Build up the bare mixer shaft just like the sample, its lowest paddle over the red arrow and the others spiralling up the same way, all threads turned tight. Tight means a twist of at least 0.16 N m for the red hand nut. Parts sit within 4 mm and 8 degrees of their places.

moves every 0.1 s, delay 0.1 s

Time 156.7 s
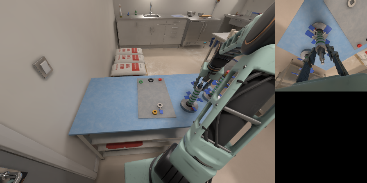C545 R605614375511597523410500544041e559510289

R500500500
hold
R500500500500500500513
hold
hold
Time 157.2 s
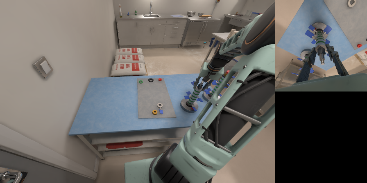C545 R605615375511597523410500544041e559510289

hold
R499499499
R497496495
R494490489
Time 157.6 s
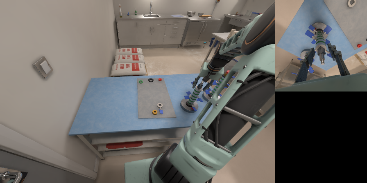C545 R605614375511597523410499544054e559510289

R488481480
R481475473
R473480478501498500500
R466492490502495499500
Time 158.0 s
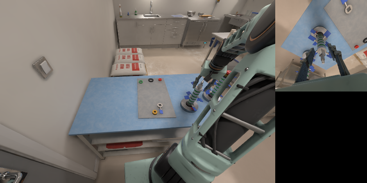C545 R599607367511597524410500544054e551505281

R464505507502494499500
R463513521502492499500
R464518530503492499500
R464519534504492499500
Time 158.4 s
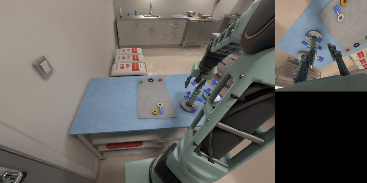C545 R584607369511595528406500535054e544503277

R464520535504492499500e510507520
R464521536504491499500
R465521536505491500500
R464520536505492500500
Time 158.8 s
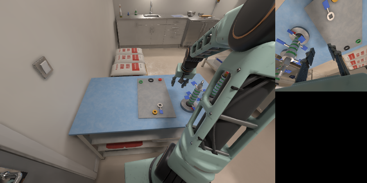C545 R571615382509594534403500525054e548506286

R465520535505492499500
R465520535505492499500
R466520536505492500500
R465520536505491500500
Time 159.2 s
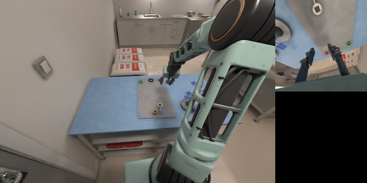C545 R553625399505591541401500511054e548511299

R466520535505492500500
R466520535505492500500
R465521536505492500500
R466521536505492500500
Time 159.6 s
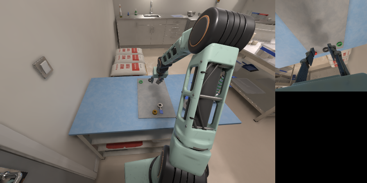C545 R537634415499588547400500498054e545519313

R466520535505492501500
R467520535505491501500
R468519535505492501500
R470518533505493500500
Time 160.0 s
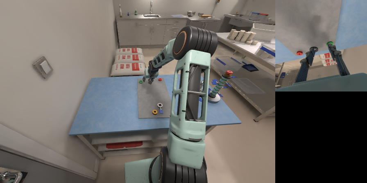C545 R522644430492585552401499486054e541530326

R478513524504494500500
R487508515
R496503507
R498501502501499500500
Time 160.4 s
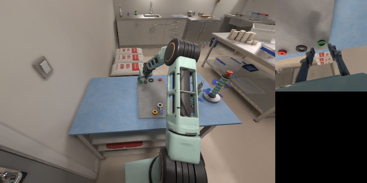C545 R512650440487583555403500478054e538540334

hold
R501500500
hold
hold
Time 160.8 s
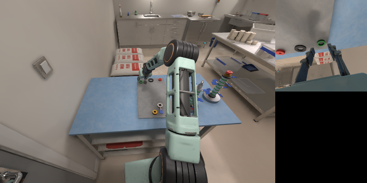C545 R511650442487582555403500477054e538541335

R501499501
hold
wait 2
R499504502
R498509505
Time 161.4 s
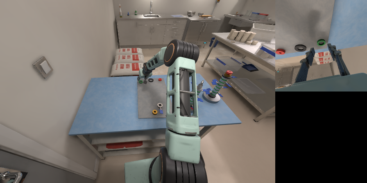C545 R511650442487582555403500477054e539541335

R497515509
R496518512
R497517510
R498512508
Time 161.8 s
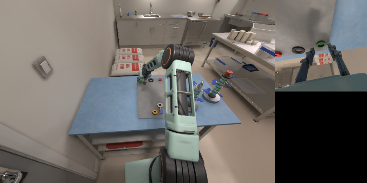C545 R510656446486582555403500477054e537546338

R499508506
R499507505
hold
hold
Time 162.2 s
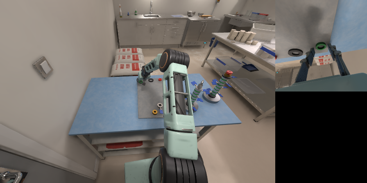C545 R509660448486582555403500477054e537551341

R500499500
R500500500500500500479
hold
hold
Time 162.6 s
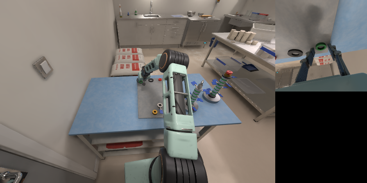C545 R509660449487582555403500477052e536551341

hold
R500499500
R500493500
R501484500
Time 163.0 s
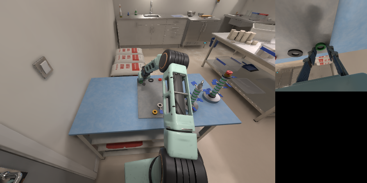C545 R509660449486582555403500477040e536551341

R505472497500501500490
R511465492
R522465484500502501500
R532471476499504501500
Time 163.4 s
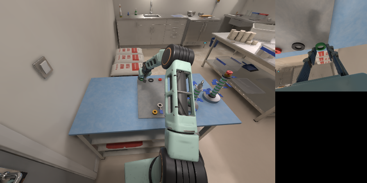C545 R512649447487582556403500478040e539544337

R537474474499504500500
R537474473499504500500
R537474473499504500500
R538474473499504500500e522476469
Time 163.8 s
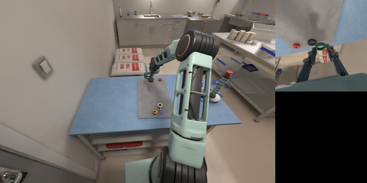C545 R526637436490582556401499484040e546530325

R538474473499504500500e521478468
R538474473500504500500e519480467
R537474474500504500500
R538474473499505500500
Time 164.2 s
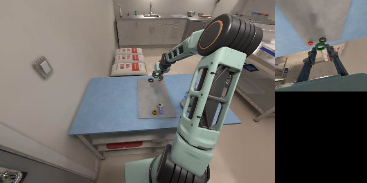C545 R541627426493582557401499489040e555520311

R537474473499504500500
R538473473500504500500
R538474474500504500500
R538474473499504500500
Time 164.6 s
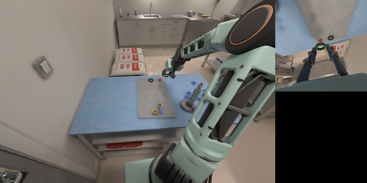C545 R559613412498582557400500496040e560513296

R538474474499504501500
R539474473500505501500
R539474473500505500500
R537475473500504500500
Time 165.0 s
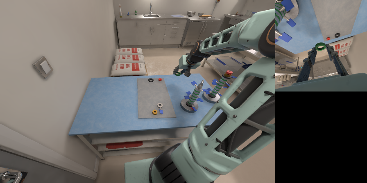C545 R576602400501582557400499503040e561508282

R538477471499504500500
R538482468499504500500
R535488465500504500500
R530495466500504500500e494496481
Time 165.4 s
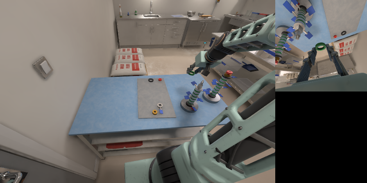C545 R592592388505582557400499509040e559505271

R522498474500503500500
R514500484499502500500
R506501493
R502500498
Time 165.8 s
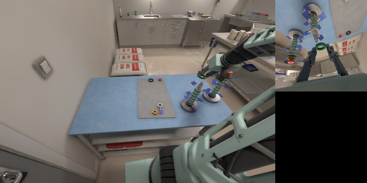C545 R602591377507582557401499513040e556504265

hold
hold
R503504497
R505507495501500499500
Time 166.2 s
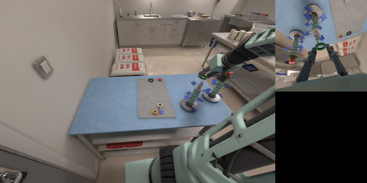C545 R603591376507582556401499513040e556504265

R505509495
R502511497
R501512499
R500512501
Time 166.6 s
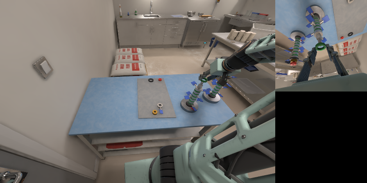C545 R605595374508582557401500513040e558504264

R500512500
R500513500
R500512500
R500512500
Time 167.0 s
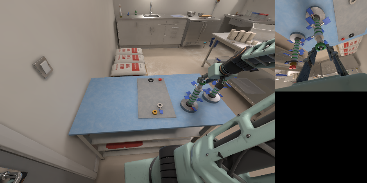C545 R605601374508582557401500513040e561505265

R500512499
R500512500
R500512500
R500512500
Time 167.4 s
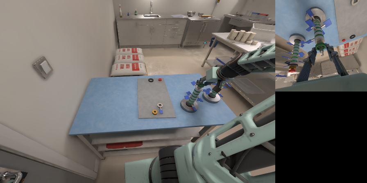C545 R605606374508582557401500513040e564506265

R500511500
R500509500
R500505500
hold
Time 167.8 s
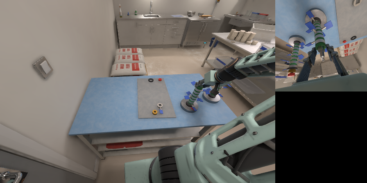C545 R605610374508582557401500514040e567508266

hold
R500500500500500500513
hold
hold
hold
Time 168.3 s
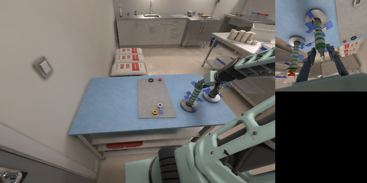C545 R605611374508582557401500514049e567508267

R500499499
R499496494
R498490488
R496481477
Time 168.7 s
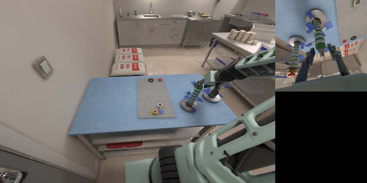C545 R604610373508582557401500514053e566507265

R493476468500498501500e464487480
R487481466499495501500
R481492472498492500500
R476507484497489500500e482496500
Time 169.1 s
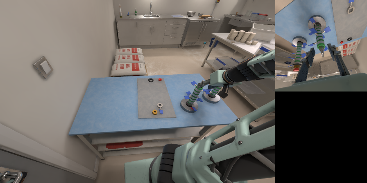C545 R601601361506582557401500511053e552502259

R472520496497488501500e508502499
R467530505497485501500
R465535509497484500500
R463537511496484500500
